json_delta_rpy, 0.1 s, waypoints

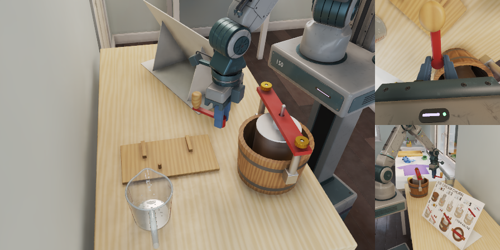R 547 133 186, 1 0 -100, -87 -49 -1, 23. Base. Camera 927 646 724, -36 -66 -66, -88 48 0

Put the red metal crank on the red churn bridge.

{"arm": {"position": {"x": -52.5, "y": 25.2, "z": 37.1}, "rotation": {"roll": -0.2, "pitch": 0.6, "yaw": -13.7}, "grip": 0.00}}
